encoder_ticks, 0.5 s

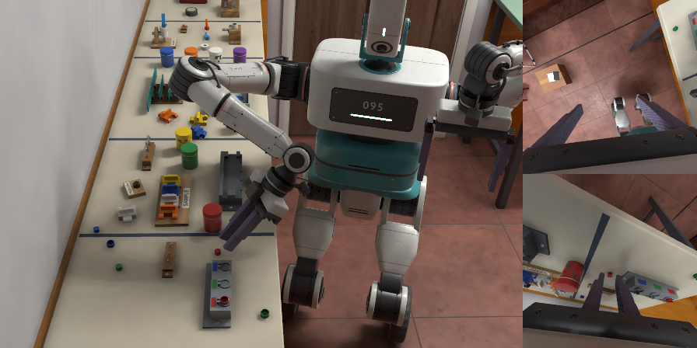R joints 116 35 -120 121 -105 97 -41, 459 -275 36, 35 -54 -77, 84 54 0, 26. L joints 149 35 -118 93 136 -98 49, 397 190 264, 0 0 -100, 0 -100 0, 128. Torso joints 220. Base. Camera 1429 26 1008, -77 -18 -61, -24 97 2
3365,2442,677,3421,848,3148,1586,26,3740,2448,703,3108,3593,928,2611,128,220,0,0,2048

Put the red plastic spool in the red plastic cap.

3372,2464,668,3465,810,3131,1560,26,3740,2448,703,3108,3592,928,2611,128,220,0,0,2048
